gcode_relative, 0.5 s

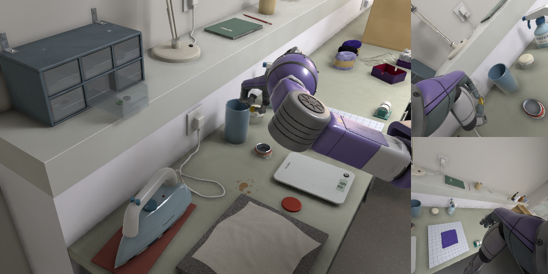R 420 10 543, 0 0 -100, 100 0 0, 96, tips 15 -12 123, 21 106 124, 4 106 125, -13 107 122. L 482 449 204, -1 15 -99, -85 -52 -7, 8, tips 18 -30 107, 18 -62 108, 6 -44 68, -10 -41 61. Camera -454 780 773, 81 -17 -57, -18 -98 3

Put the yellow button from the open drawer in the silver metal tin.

T2 G91 G1 X33.4 Y-62.1 Z-77.4 A-5.8 B-2.5 C0.2 S4.8
